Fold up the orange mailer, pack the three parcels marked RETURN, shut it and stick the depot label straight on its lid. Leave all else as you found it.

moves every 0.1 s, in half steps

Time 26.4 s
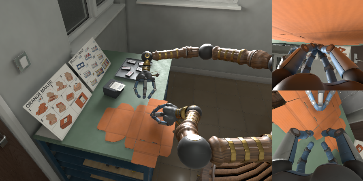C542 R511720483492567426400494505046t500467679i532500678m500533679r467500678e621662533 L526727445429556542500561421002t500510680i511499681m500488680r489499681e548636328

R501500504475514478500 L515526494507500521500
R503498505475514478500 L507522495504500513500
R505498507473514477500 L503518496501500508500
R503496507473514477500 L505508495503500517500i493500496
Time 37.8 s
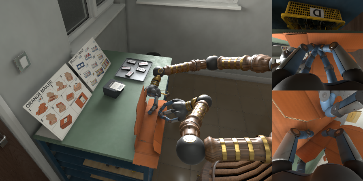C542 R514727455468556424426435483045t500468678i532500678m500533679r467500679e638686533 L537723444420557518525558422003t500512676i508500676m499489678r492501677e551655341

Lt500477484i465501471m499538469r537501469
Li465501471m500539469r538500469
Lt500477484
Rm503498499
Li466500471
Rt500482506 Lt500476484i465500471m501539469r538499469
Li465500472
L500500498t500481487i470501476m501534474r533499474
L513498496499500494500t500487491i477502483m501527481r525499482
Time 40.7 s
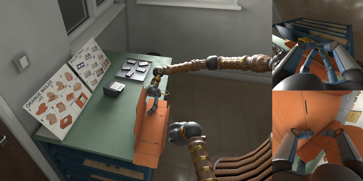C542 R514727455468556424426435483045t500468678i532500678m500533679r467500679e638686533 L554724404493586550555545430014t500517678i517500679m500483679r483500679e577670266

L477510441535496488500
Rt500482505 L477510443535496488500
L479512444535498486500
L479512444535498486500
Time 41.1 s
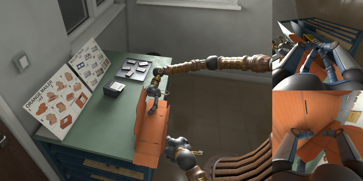C542 R514727455468556424426435483045t500468678i532500678m500533679r467500679e638686533 L548726390500568573563557447014t500517678i517500679m500483679r483500679e601683251

L479510444535496488500
L479510444535496488500
L481510446532496489500e572560506
L489506468521498493500e539536509
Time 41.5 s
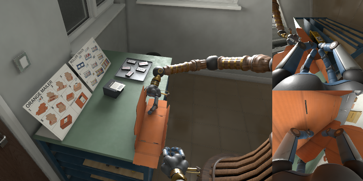C542 R514727455468556424426435483045t500468678i532500678m500532679r467500679e638686533 L544728379503547588569562464014t500517678i517500679m500483679r483500679e620697249

L498502489
hold
Rm504497498
hold
hold
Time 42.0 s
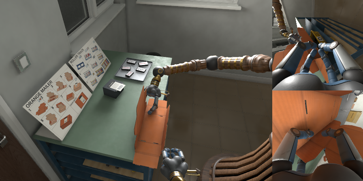C542 R514727455468556424426435483045t500468678i532500678m500532679r467500679e638686533 L544728378503546589570563465014t500517678i517500679m500483679r483500679e622699249

Rm503498499 L481500505500502500500
L458500509500504500500
L451500512498508500500
L453500514498512500500
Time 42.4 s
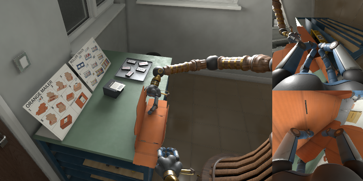C542 R514727455468556424426435482045t500468678i532500678m500533679r467500679e638686533 L538728379505546589569563463014t500517678i517500679m501484679r483500679e614698253

L456500523500516500500e427486536
L460500530500516500500m498499500e426484540
L465500537500514500500e430486543
L469500541500512500500
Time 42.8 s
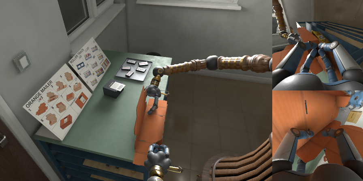C542 R514727455468557424426435482045t500468678i532500678m500533679r467500679e638686533 L528728386517546587563562454013t500517678i517500679m500484678r483500679e599695261

L473498542500508500500m499498501
L475498542
Rt500483505 L483498542
L489498541
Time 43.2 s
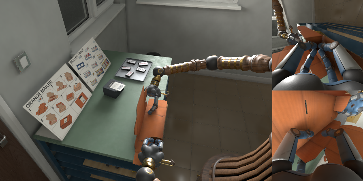C542 R514727455468556424426435482045t500468678i532500678m500533679r467500679e638686533 L522728395521546586562562452014t500517678i516501678m499483679r483500679e590694269

L500500538m501500500e481496519
L508500536
L513498529i501499501
Rm503498500 L516498523
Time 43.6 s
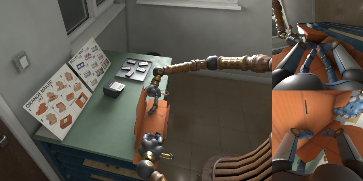C542 R514727455468556424426435483045t500469678i532500678m500533679r467500679e638686533 L523728402521546586562562452014t500517678i516500678m500483679r483500679e587694272

L512498512i502499501
Li502500501
hold
hold
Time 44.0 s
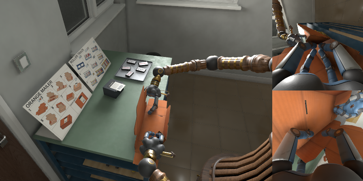C542 R514727455468556424426435483045t500469678i532500678m500533679r467500679e638686533 L524728404520546586562562452014t500517678i517499679m500483679r483500679e587694273

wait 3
Rt500482506
Li502501500
hold
Rm503497499
hold
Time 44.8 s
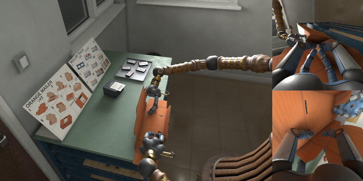C542 R514727455468556424426435483045t500468678i532500678m500533679r467500679e638686533 L524728404520546586562562452014t500517678i517500679m500483679r483500679e587694273

hold
Li500501501
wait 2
Rt500483505m503498498
hold
Li500501500
hold
Rt500483506
hold
Rm503497499
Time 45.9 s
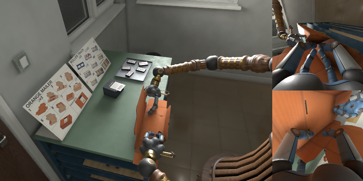C542 R514727455468556424426435482045t500469678i532500678m500533678r467500679e638686533 L524728404520546586562562452014t500517678i517500679m500483679r483500679e587694273

hold
L500500498i500500499
L490500484
L475498467t500503501i503500500m500497500r497500500
Rm503497499 L451490455496500501500t500504500i505500500m500496500r496500500e477472502
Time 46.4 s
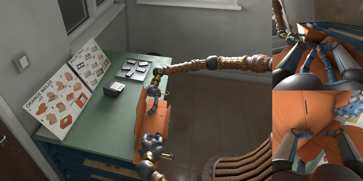C542 R514727455468556424426435482045t500469678i532500678m500533679r467500679e638686533 L522728402520546586562562452015t500517678i516500678m500483679r483500679e587694272

L432484448493500503500t500503500m500497500r497500500e463456504
L432484432t500507500i507500500m500493500r493500500e472462499
Rm503497499 L445488420498500500500t500511500i511500501m500489500r488500500
L445488416t500511500i511500501m500488500r488500500
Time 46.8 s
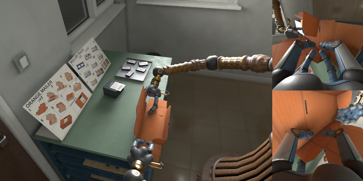C542 R514727455468556424426435483045t500469678i532500678m500533679r467500679e638686533 L507725386520549585561561450030t500525679i525500678m500476679r476500679e583686271

Rm503497499 L440492425
L424500467500500498500t500503500e450470544
Rm503497499 L411508511502500498500e427468581
Rm503497500 L417512545502500498500e426472603
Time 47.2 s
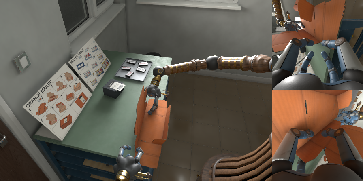C542 R514727455468557424426435482045t500469678i532500678m500533679r467500679e638686533 L490725377521547586562561451046t500532679i532500679m500467679r468500679e573681280

L435512562502498498500e438478603
L473506575e464492571
Rt500483505 L507502576e486508536
L516500549
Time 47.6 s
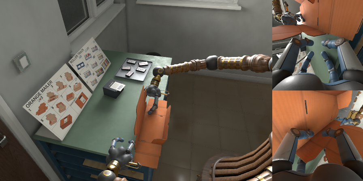C542 R514727455468556424426435483045t500468678i532500678m500533680r467500679e638686533 L483726392521546586563561452046t500532679i532500679m500467679r467500679e565679294

Rm503497499 L509500518
hold
Rm503497498 L502498500
hold
hold
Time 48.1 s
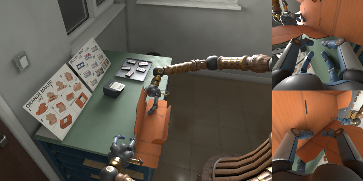C542 R514727455468556424426435483045t500469678i532500678m500533679r467500679e638686533 L484726394520546586563561452046t500532679i532500679m500467679r467500679e566680294

hold
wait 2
L519498497
L536498494
L542498489
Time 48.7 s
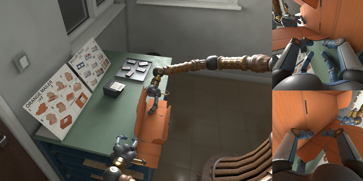C542 R514727455468556424426435483044t500469678i532500678m501532679r467500679e638686533 L488726393520547586563561452046t500532679i532499679m500467679r467500679e568682290

L544500489500500498500e522512467
Rt500483505m501498499 L543500495i501501500
L542498503i502502500
L536498514
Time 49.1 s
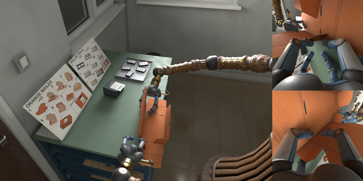C542 R514727455468556424426435482044t500468678i532500678m502532678r467500679e638686533 L497726393520546586564561452046t500533679i531499678m500467679r467500679e574685282

Rm500499499 L529500523
Rm499499499 L517500529i504502501
L508500534
Rm499499500 L506500537e486496520
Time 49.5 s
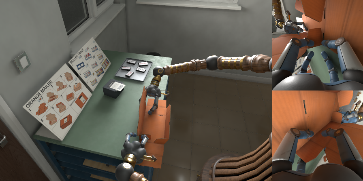C542 R514727455469556424426435482045t500468678i532500678m500532678r467500679e638686533 L500726399521546586563561452046t500533679i531502677m500467679r467500679e575687283

L508500538i505501502
L508498534i505499502
L511498532i503498502
L509498532
